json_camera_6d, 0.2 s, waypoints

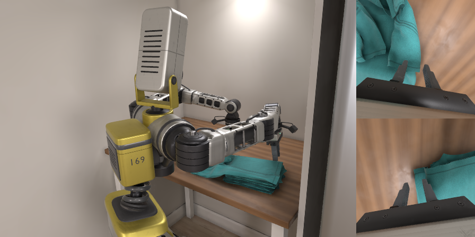R 430 164 1257, 17 95 26, -48 31 -82, 35. L 253 146 1351, 3 97 26, 48 -24 84, 41. Base. Camera 1424, -6 -95 -31
{"right": {"position": [0.430, 0.164, 1.257], "rotation": [0.859, -0.015, -0.512, -0.482, 0.312, -0.819], "gripper": 0.035}, "left": {"position": [0.253, 0.146, 1.351], "rotation": [-0.875, -0.102, 0.473, 0.483, -0.238, 0.843], "gripper": 0.041}, "base": [0.000, 0.000, 0.000]}

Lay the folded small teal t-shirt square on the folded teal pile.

{"right": {"position": [0.432, 0.183, 1.263], "rotation": [0.856, -0.029, -0.516, -0.482, 0.312, -0.818], "gripper": 0.035}, "left": {"position": [0.254, 0.165, 1.358], "rotation": [-0.875, -0.102, 0.473, 0.483, -0.237, 0.843], "gripper": 0.041}, "base": [0.000, 0.000, 0.000]}
